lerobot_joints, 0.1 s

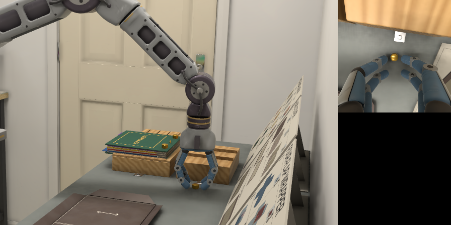R joints 80 59 74 0 47 0, 380 -674 846, 0 0 -100, 17 -98 0, 28, tips 19 -22 147, 18 22 147, -18 22 147, -18 -22 146. Torso joints 461. Camera -889 -939 1304, 94 26 -21, 27 -96 4
{"j1.pos": 79.7, "j2.pos": 58.8, "j3.pos": 74.4, "j4.pos": 0.1, "j5.pos": 46.8, "j6.pos": 0.2, "grip.pos": 22, "thumb_x.pos": 18.5, "thumb_y.pos": -22.0, "thumb_z.pos": 146.7, "index_x.pos": 18.4, "index_y.pos": 21.8, "index_z.pos": 146.7, "middle_x.pos": -18.4, "middle_y.pos": 21.7, "middle_z.pos": 146.8, "ring_x.pos": -18.4, "ring_y.pos": -21.6, "ring_z.pos": 146.4, "t1.pos": 460.6}

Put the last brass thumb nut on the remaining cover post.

{"j1.pos": 79.6, "j2.pos": 59.4, "j3.pos": 74.5, "j4.pos": 0.1, "j5.pos": 46.1, "j6.pos": 0.3, "grip.pos": 22, "thumb_x.pos": 18.5, "thumb_y.pos": -22.1, "thumb_z.pos": 146.7, "index_x.pos": 18.4, "index_y.pos": 22.0, "index_z.pos": 146.7, "middle_x.pos": -18.4, "middle_y.pos": 22.4, "middle_z.pos": 147.0, "ring_x.pos": -18.4, "ring_y.pos": -21.5, "ring_z.pos": 146.4, "t1.pos": 460.6}
